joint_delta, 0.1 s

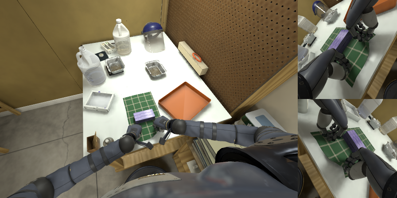R joints 13 48 -64 111 8 -43 43, 369 -147 874, -1 0 -100, 86 50 0, 0, tips 17 46 119, 21 59 125, 4 58 124, -12 56 122, -28 58 109. L joints 20 22 -76 102 -5 -62 57, 364 -18 872, 0 0 -100, -90 43 0, 0, tips 16 -49 119, 21 -56 123, 4 -57 122, -12 -58 122, -28 -61 109. Torso joints 901. Base. Head -15 55. Camera 117 -18 1601, 56 -15 -82, -26 -97 0

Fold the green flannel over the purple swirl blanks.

R503497498495504498497500t502520490i499482493m501492497r500498500l500498500 L501497500494504501498500t504482490i500511496m500503499r500500500l500500500 B500500500
